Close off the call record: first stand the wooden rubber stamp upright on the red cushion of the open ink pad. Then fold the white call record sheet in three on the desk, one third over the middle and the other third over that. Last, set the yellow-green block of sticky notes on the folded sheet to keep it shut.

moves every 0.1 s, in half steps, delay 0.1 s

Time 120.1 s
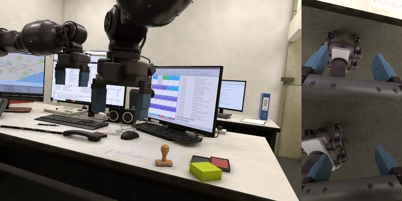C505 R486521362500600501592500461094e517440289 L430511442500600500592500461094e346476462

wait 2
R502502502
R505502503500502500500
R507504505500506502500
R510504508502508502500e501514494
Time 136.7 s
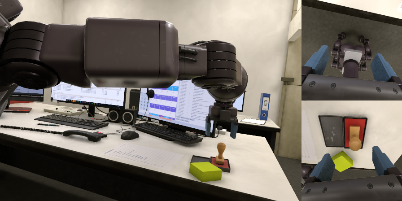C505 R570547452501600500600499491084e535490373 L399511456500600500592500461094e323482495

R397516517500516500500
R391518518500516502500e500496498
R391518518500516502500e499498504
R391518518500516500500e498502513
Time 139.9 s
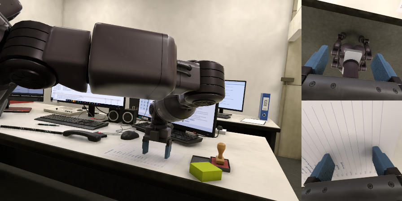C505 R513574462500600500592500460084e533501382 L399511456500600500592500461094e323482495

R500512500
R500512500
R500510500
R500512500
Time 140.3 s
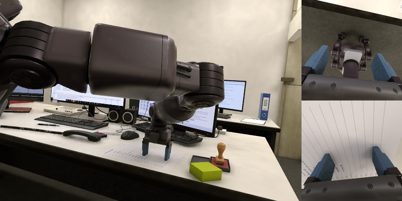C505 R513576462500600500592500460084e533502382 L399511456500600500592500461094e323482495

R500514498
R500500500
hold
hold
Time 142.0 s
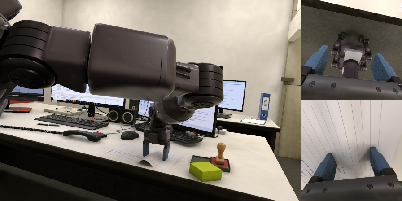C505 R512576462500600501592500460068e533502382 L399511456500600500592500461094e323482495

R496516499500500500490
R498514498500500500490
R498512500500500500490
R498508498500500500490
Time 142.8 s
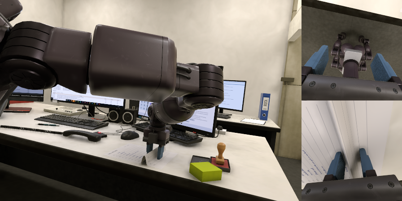C505 R511576462500600501592500460028e533502383 L399511456500600500592500461094e323482495

R502478500500500500490
R502480500500500500490
R504478499500500500492
R504476497500500500493
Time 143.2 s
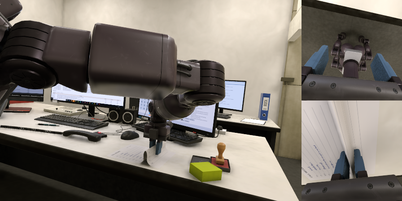C505 R512572462500600501592500460008e533500382 L399511456500600500592500461094e323481495

R504476497
R502482500500500500495
R502492500
hold
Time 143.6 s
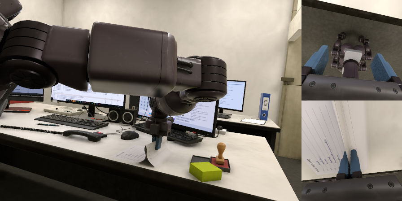C505 R512567462500600501592500460002e533498380 L399511456500600500592500461094e323481495

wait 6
R500500500500500500540
R500498500500500500540
R500496500500500500540
R500496500500500500540
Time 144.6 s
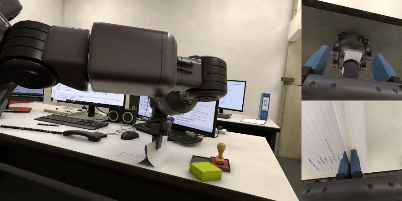C505 R513567462500600501592500460010e533498380 L399511456500600500592500461094e323482495

R500496500500500500540
R498496500500500500540
R492496503500500500538
R483498507
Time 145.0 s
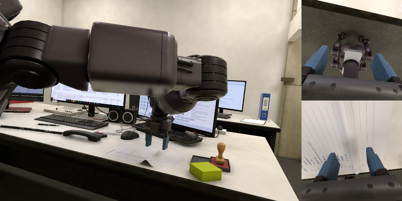C505 R512566462500600501592500460068e534498380 L399511456500600500592500461094e323482495

R466498514
R449496524e490502534
R432492531
R425492534
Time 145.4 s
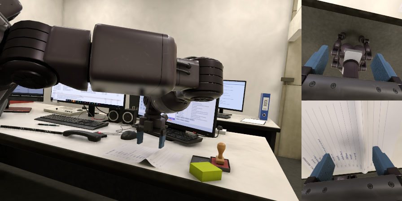C505 R505565465500600501592500460084e532498384 L399511456500600500592500461094e323482495

R427492532
R438494528
R457496518
R474498511
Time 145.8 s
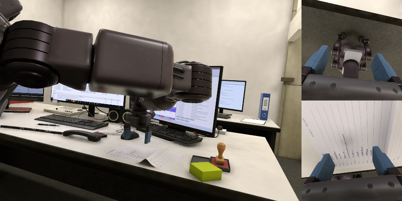C505 R491563471500600501592500460084e529501394 L399511456500600500592500461094e323482495

hold
R496500501
hold
hold
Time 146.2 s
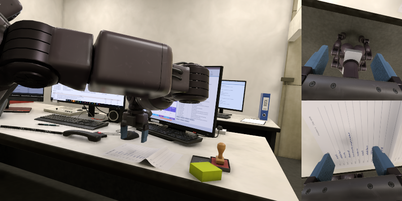C505 R488563472500600501592500460084e527501396 L399511456500600500592500461094e323482495

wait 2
R500512502
R500526502
R501546504
R501556504e492522510
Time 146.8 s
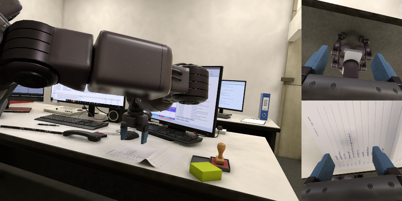C505 R488565472500600501592500460084e527503396 L399511456500600500592500461094e323482495

R498552502
R498538500
R500526500
R500518502500502500488
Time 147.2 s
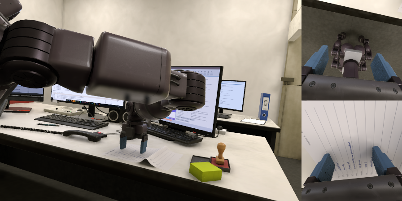C505 R488575473500600501592500460084e526507398 L399511456500600500592500461094e323481495

R500512500
R498512498500500500490
hold
R498512500500500498490
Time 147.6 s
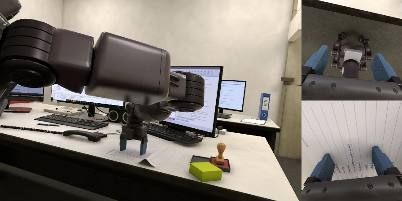C505 R488576473500600501592500460078e525508398 L399511456500600500592500461094e322481494

R498512500500500498490
R498512500500500500490
R498512500500500500490
R496512501500500498490
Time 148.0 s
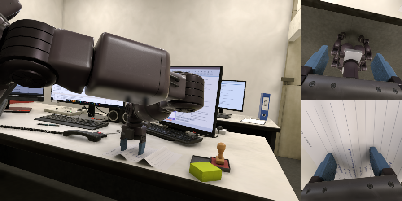C505 R488576474500600501592500460066e525508398 L399511456500600500592500461094e323482495

R496508499500500498490
R496504499500500500490
R500500498500500498490
R502494500500500498490
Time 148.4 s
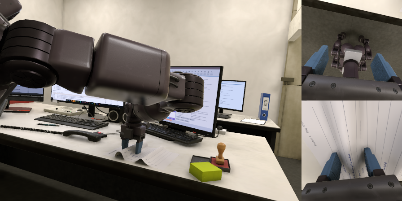C505 R487576474500600501592500460052e525508399 L399512456500600500592500461094e323482495

R502486500500500500490
R502478500500500500490
R502476498500500500490
R502478500500500500490
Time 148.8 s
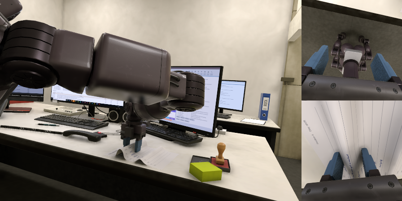C505 R487574474501600501592500460042e526507398 L399511456500600500592500461094e323481495

R504480499500500500490
R504478499500500500490
R504478497500500500490
R504480497500500500490
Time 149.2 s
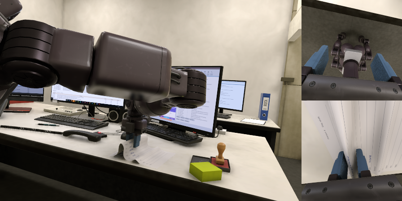C505 R488569473501600501592500460022e526505397 L399511456500600500592500461094e323481495

R502488500498500500494
R500496500498500500494
R498502500500500500495
R500502500
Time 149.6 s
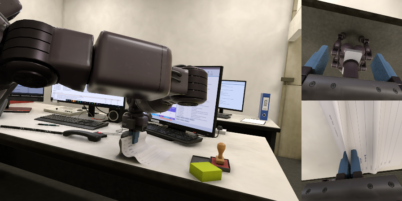C505 R488566473501600501592500460003e527503397 L399511456500600500592500461094e323481495

hold
hold
hold
R496492501501500504500 L505504505499498496460
R492480503503500508500 L513508514499498492460
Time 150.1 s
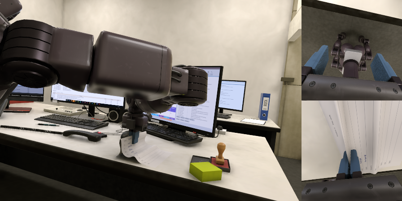C505 R488566473501600501592500460002e527503397 L399511456500600500592499461094e323481495

R485460507506500513500e507482493 L525518528495496485460
R477444510508500521500e508476490 L537526538494492477460
R468426514511500526500 L548532550491490471460
R462414515514500532500 L555534557492490467460
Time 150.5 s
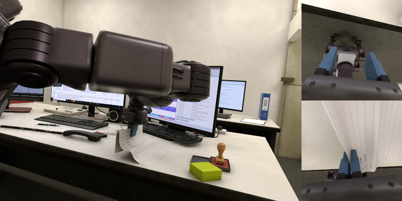C505 R485557475489599506591512460002e528500395 L405515462513599497593487465054e320486495

R462418515514498534500 L560536560491488463460
R462432517515498536500 L560538562489488463467e481550495
R466448516515500536500 L561538564489488463500e485550495
R470454514514502534500 L560538562491488463500e491552494
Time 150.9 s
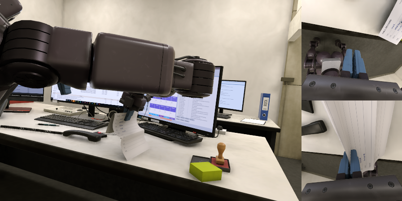C505 R477541478466593516586537464002e529498393 L417523474537593491589462475000e316496494

R470460512514500534500 L560536560491488463500
R468462514514500534500 L558536561491490463500
R472468513514500530500 L553532557490490467500
R477472510511500526500 L546526549493490471500
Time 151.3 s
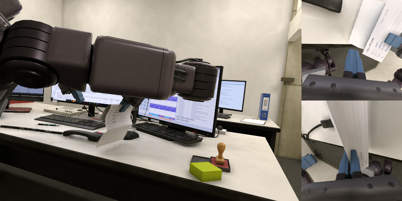C505 R471533481446581524574559468002e530499390 L428530487560580490578440484000e315507493

R483480507508500519500 L532516533494492479500
R489488504504500511500 L522512518497496486500
R494496503503500506500 L510506510
R500498500
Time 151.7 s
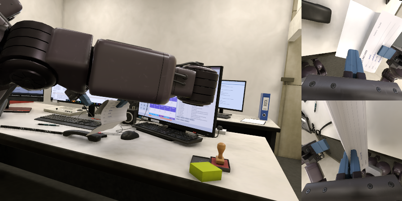C505 R468529482437573528567569471002e530502389 L434534493570571490570430490000e316515492

hold
hold
hold
hold
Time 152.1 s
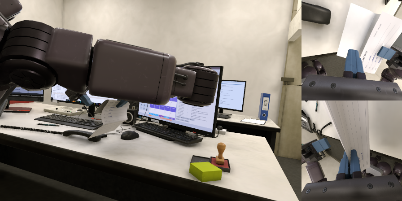C505 R468529482437572529566569472002e530502389 L434534493570571490570429490000e316515492

hold
R498510500
R500522500
R500544500500500502500e499516496
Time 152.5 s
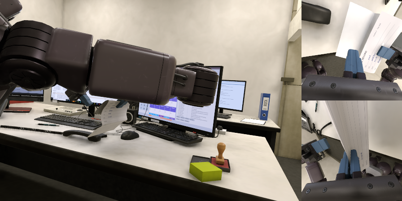C505 R467530482437572529566569472002e530502389 L434534493570571490570429490000e316515492

R506560497e501522492
R517570491501500504500e503528485
R530570486500500502500e506528477 L502502500
R543564482e507522470 L509504496
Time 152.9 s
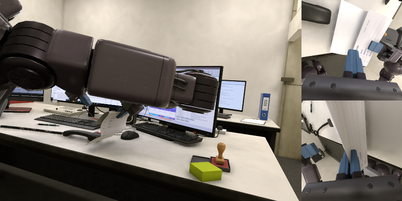C505 R470543481436571529565570472002e531507387 L434534493570571490570430490000e316515492

R549558479e506518466 L517508493500500498500
R553556476e506516466 L532520484
R551560478e505518471 L545536481
R547554481e505516475 L562546474
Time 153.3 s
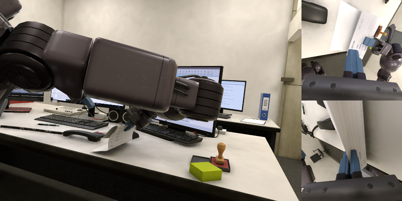C505 R480555476436571529565570472002e532511381 L439537491570570490570429490000e319517492

R543544482 L572550470
R539538483 L579552465
R539540483 L579554465
R538540483 L579556465
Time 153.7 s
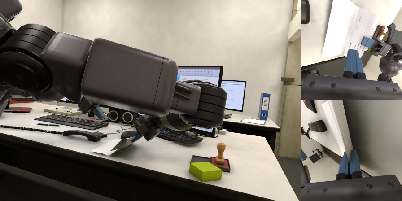C505 R489564473436571529565570472002e533514376 L454547485570570490570429490000e333524491

R538538483 L575554468
R530530486 L568548471
R521522490 L555538476
R509510496 L538526483
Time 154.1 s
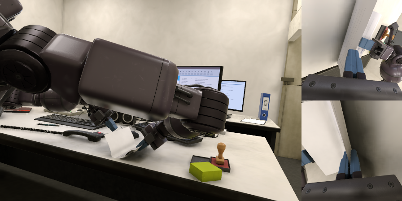C505 R496571470436571529565570472002e533517373 L469558479570571490570429490000e348530488

L523516490
L511508496
hold
hold
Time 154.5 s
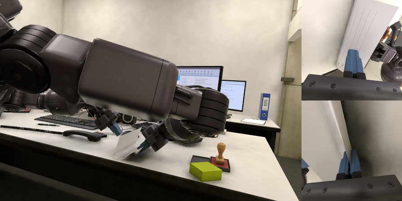C505 R496572469436571529565570472002e533517372 L473561477570570490570429490000e354532486

hold
hold
hold
hold
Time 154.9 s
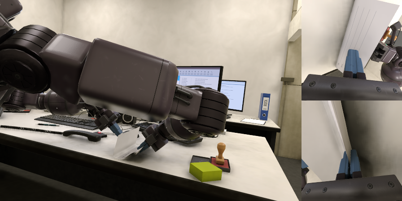C505 R496572469436571529565570472002e533517372 L473561477570570490570429490000e354532486

R498498502
hold
hold
hold
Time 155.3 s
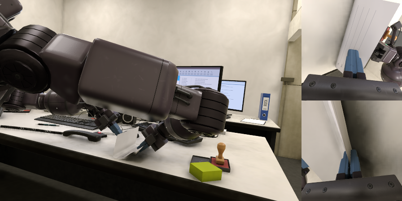C505 R496572470436571529566570472002e533517373 L473561477570570490570429490000e354532486

hold
hold
hold
L511502494
L523506490
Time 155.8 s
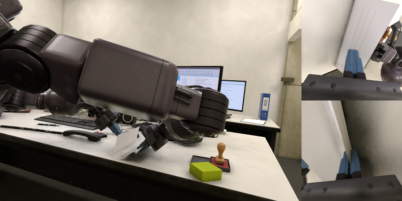C505 R496572470436571529565570472002e533517373 L473561477570570490570429490000e354532486

L541512482
L553518478
L555528476
L545540480
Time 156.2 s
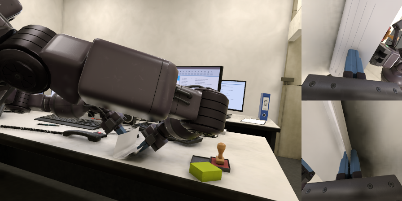C505 R496572470436571529566570472002e533517373 L482564473570571490570429490000e361533483

L526546489
R500500500500500502512 L511544496
L502534500
L500524500
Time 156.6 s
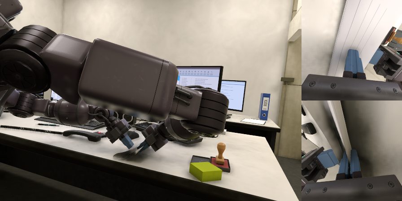C505 R496572470436571529565571472002e533517373 L487572471570571490570429489000e367537479

L500512500
hold
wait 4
L500502500
L500506500
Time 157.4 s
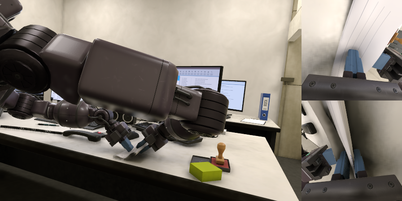C505 R496572470435571529565571472014e533517373 L487575471570570490570429490000e367538478

L500508500
L500508500
hold
hold
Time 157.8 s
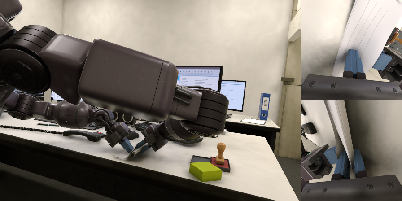C505 R496572470435571529565571472014e533517373 L487576471570570490570429490000e367539478

hold
hold
R508492497
R515484493
R526470487
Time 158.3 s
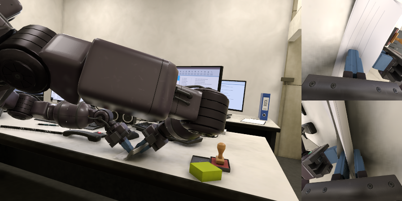C505 R497571469435571529565571472014e533517372 L487576471570570490569429490000e367539478

R534464486500500500540
R539458483500498498540e509464480
R539460483499496496540
R543456480500490488540
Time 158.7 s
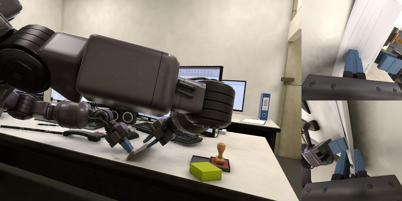C505 R504563466436571528566570472014e534512369 L487576471570570490569429490000e367539478

R546460475500482480540
R553464468499476474540
R555474457499474472540
R557486447499474472532
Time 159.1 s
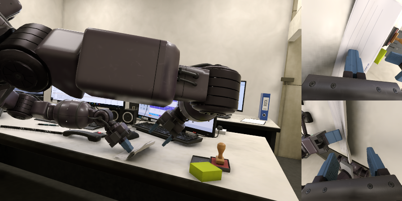C505 R514556460444580520578559481069e536505366 L487576471570570490569429490000e367539478

R558492440499474472500
R560498438499474472500
R560498440499476472500e502456465
R560500438499476472500
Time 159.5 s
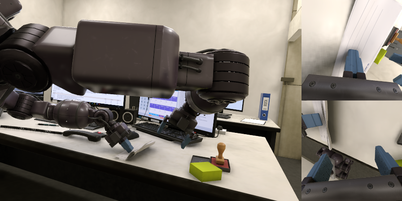C505 R526554448458590511591542497094e537497359 L487576471570570490569429490000e367539478

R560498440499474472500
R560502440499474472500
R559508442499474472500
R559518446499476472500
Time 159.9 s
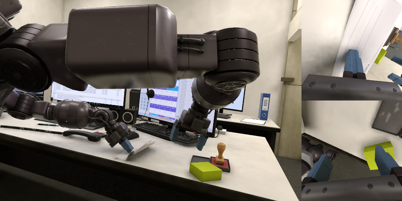C505 R538554436476597505596523514094e537489352 L487576471570570490569429490000e367538477

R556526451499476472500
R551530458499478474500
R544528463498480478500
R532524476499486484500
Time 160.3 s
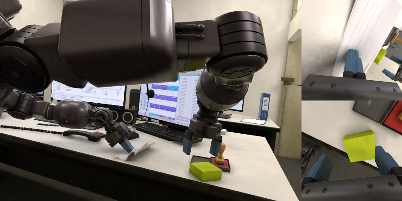C505 R549559426495600502595505530094e536484346 L487576471570570490569429490000e367539477

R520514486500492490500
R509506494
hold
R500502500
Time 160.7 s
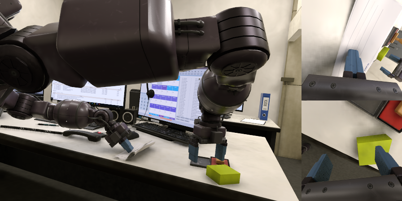C505 R553562423501600501594499534094e535483344 L487576471570570490569429490000e367539477

hold
hold
R510500500
R524502498500502500500
R546504496500506500500
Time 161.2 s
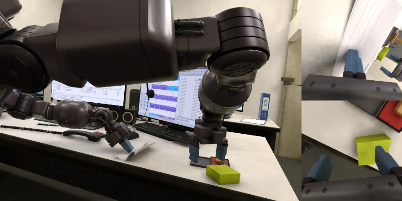C505 R554562423501600501594499534094e536483344 L487576471570570490569429490000e367538477

R562506493500508500500
R562510495500506500500
R548520495500504500500
R526536497
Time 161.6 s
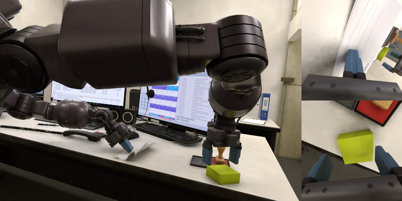C505 R565564422500600501595499530094e536486346 L487576471570570490569429490000e367538477

R510548498
R502546500
R500534500
R500518500e501504506
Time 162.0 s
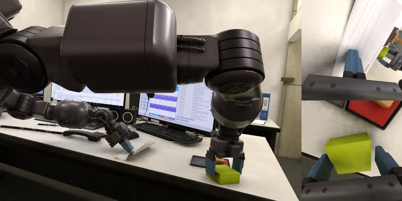C505 R568572422500600501596499530094e536491348 L487576471570570490569429490000e367539477

Re501498506
hold
R500498500500502500460
R500500500500502500460
